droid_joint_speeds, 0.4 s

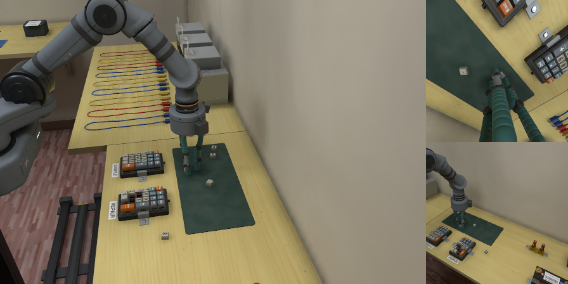R joints -44 51 45 97 -12 44 71, 570 66 19, 0 0 -100, -100 -3 0, 24. Torso joints 775. Base. Camera 486 -831 687, 14 83 -54, 98 -17 -1

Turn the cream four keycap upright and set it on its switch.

[0.00, 0.00, -0.01, 0.00, 0.00, 0.01, 0.00, 0.85, 0.000, 0.000, 0.000, 0.000]
